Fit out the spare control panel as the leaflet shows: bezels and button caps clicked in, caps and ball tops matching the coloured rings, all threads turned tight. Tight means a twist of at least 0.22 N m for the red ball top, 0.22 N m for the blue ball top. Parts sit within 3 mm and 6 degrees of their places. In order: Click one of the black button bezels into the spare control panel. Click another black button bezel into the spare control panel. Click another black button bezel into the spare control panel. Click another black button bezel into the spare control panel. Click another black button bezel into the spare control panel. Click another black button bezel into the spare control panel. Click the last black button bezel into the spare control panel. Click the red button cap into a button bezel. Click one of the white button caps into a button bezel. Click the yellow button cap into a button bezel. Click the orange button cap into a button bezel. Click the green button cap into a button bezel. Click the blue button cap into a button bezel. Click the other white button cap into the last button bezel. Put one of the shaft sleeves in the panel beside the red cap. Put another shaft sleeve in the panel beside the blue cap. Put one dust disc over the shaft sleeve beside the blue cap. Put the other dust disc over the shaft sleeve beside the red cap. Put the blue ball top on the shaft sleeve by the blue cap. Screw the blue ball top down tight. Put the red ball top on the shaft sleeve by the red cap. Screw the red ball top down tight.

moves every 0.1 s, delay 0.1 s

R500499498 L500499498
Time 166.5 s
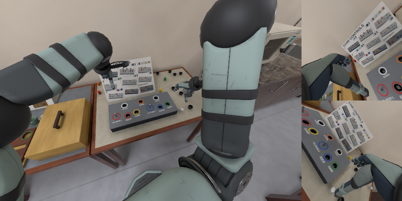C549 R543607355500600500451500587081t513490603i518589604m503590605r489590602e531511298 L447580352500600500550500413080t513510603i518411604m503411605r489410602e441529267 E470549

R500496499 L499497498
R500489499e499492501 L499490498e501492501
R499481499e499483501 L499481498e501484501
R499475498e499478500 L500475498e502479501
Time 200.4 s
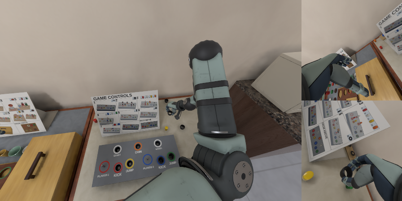C549 R529647348500600500433500574028t513519604i520559605m505558605r492536546e538535324 L380580274500600500550500413080t513510603i518411604m503411605r489410602e386543190 E470549

R460494461500481500500
R458495462500480500500
R457496463500480500500
R456498464500481501500
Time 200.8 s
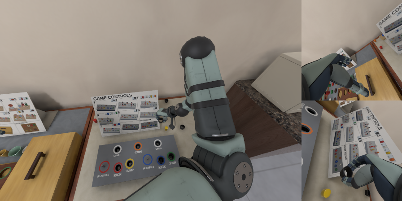C549 R511645332501600501415500552028t513519604i520559605m505558605r492536546e529532321 L380580274500600500550500413080t513510603i518411604m503411605r489410602e386543190 E470549

R455499465499481501500e462500488
R455500466499481500500
R455501468500481500500
R454502469500481501500
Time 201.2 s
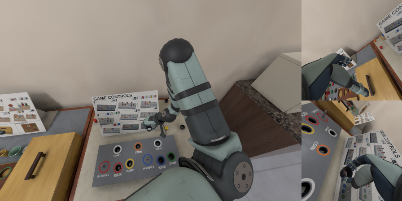C549 R492645318500600500404500527028t513519604i520559605m505558605r492536546e512532314 L380580274500600500550500413080t513510603i518411604m503411605r489410602e386543190 E470549

R453504470500481501500e467502478
R453506470500480500500e479501485
R452507471499480500500e490503494
R452507474500481501500e495508502
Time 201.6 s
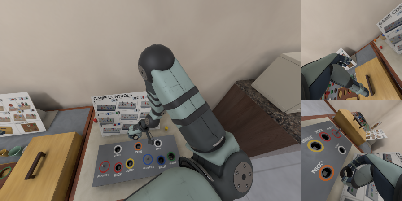C549 R471648305500600500400500498028t513519604i520559605m505558605r492536546e503533308 L380580274500600500550501413080t513510603i518411604m503411605r489410602e386543190 E470549

R453510477500482501500e491514504
R455512479500482500500e488520505
R463514482500484500500e488523506
R473515488500488501500e492524509
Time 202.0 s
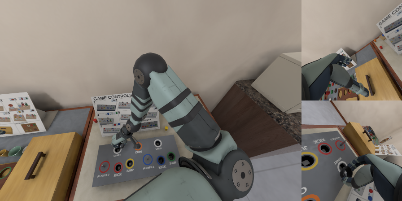C549 R452653296500600500404500473028t513519604i520559605m505558605r492536546e498540309 L380580274500600500550500413080t513510603i518411604m503411605r489410602e386543190 E470549

R486512493500493501500e496519508
R496506497e499510505
hold
hold
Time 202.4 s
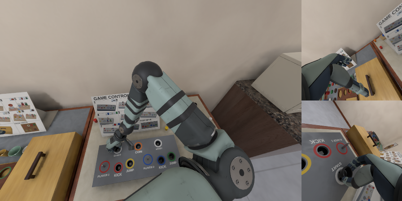C549 R448656294499600500406499467028t513519604i520559605m505558605r492536546e497544311 L380580274500600500550500413080t513510603i518411604m503411605r489410602e386542190 E470549

R501499500
R501500501
R501501502
R502502502
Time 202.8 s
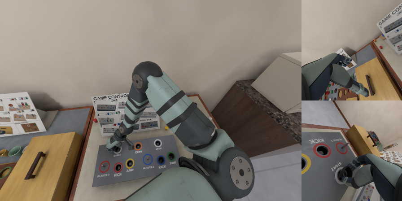C549 R448656295499600500406499467028t513519604i520559605m505558605r492536546e497545312 L380580274500600500550500413080t513510603i518411604m503411605r489410602e387543190 E470549

R502503500
R502505499
R501506499
R501505500
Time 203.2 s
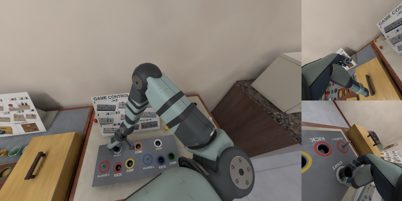C549 R448659295499600500406499467028t513519604i520559605m505558605r492536546e497547312 L380580274500600500550500413080t513510603i518411604m503411605r489410602e386543190 E470549

R501505500
R501504500
hold
hold
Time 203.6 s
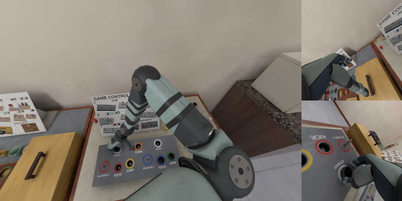C549 R448660295499600500406499467028t513519604i520559605m505558605r492536546e496548313 L380580274500600500550500413080t513510603i518411604m503411605r489410602e386543190 E470549

hold
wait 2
R502499500
hold
hold
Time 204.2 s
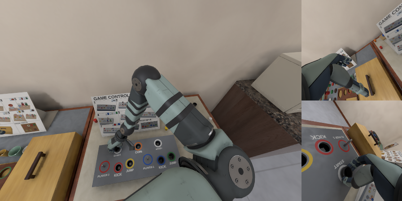C549 R448660295499600500406499467028t513519604i520559605m505558605r492536546e496548313 L380580274500600500550500413080t513510603i518411604m503411605r489410602e386543190 E470549

hold
R502500500t501510498i499494499m500496499
Rt501500500i500499500m500499500
R502499499t500499500i500501500m500501500
R502497499
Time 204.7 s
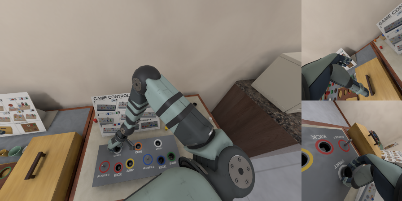C549 R448660295499600500406499467031t513516604i520560606m505559605r492536546e497548313 L380580274500600500550500413080t513510603i518411604m503411605r489410602e386543190 E470549

R502494499t499500500i500501500m500501500
R502491499t500499500i500501500m500501500
R502493499t500496500i500504500m500504500
Rm500504500
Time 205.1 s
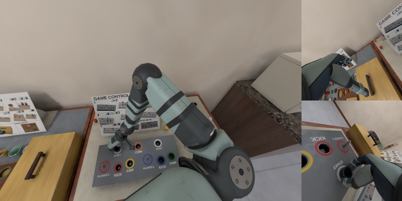C549 R448658295499600500406499467034t513515604i520562606m505561605r492536546e497546312 L380580274500600500550500413080t513510603i518411604m503411605r489410602e386543190 E470549

Rt500498500r500499502
Rr500499504
Rt500503500i500498500m500498500r500498509
R501499500t500506500i500494500m500494500
